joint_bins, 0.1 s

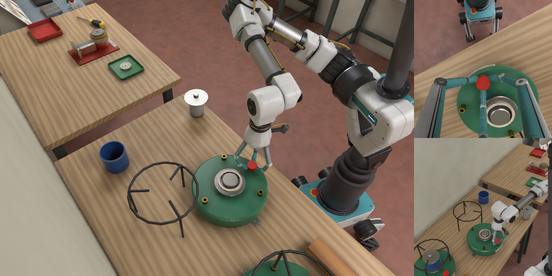R joints 137 32 -102 130 114 -78 40, 481 -26 78, 0 0 -100, 60 80 0, 27, tips 0 -20 198, 17 10 199, -17 10 198. Torso joints 157. Base. Camera 802 475 938, -20 -60 -78, -95 32 -1

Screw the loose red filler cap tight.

129 128 127 128 128 129 136 17 128 128 128 128 128 128 128 128 128 128 128 128 128
